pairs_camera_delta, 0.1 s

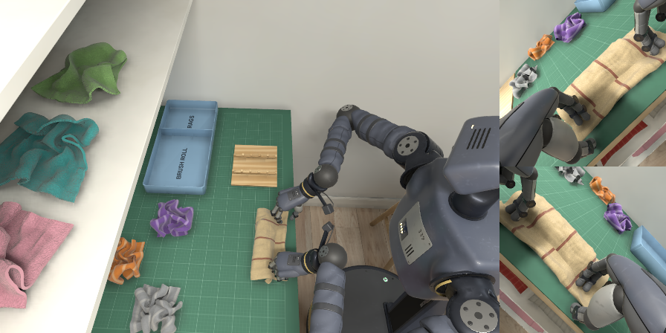R 124 175 1202, -3 64 77, -99 11 -13, 26, tips 15 27 124, 23 68 125, 6 68 125, -10 40 65, -21 39 59. L 111 320 1085, -3 62 78, 97 22 -14, 28, tips 15 -25 124, 24 -67 125, 6 -67 125, -10 -40 65, -21 -39 59. Base. Camera 1840, 0 -63 -78

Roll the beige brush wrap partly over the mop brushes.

R: position x=-2 y=+2 z=+1 rotation rx=+0.1 ry=+0.3 rz=-0.2 grip=-5 thumb thumb_x=+0 thumb_y=+3 thumb_z=+0 index index_x=+0 index_y=-1 index_z=+0 middle middle_x=+0 middle_y=-2 middle_z=-1 ring ring_x=+0 ring_y=+0 ring_z=-3 little little_x=+0 little_y=+0 little_z=-3 | L: position x=-3 y=+1 z=+1 rotation rx=-0.1 ry=+0.0 rz=+0.0 grip=-8 thumb thumb_x=+0 thumb_y=-6 thumb_z=-1 index index_x=+0 index_y=+1 index_z=-1 middle middle_x=+0 middle_y=+2 middle_z=-1 ring ring_x=+0 ring_y=+0 ring_z=-3 little little_x=+0 little_y=+0 little_z=-3 | base forward=+0 left=+0 turn_left=+0.0
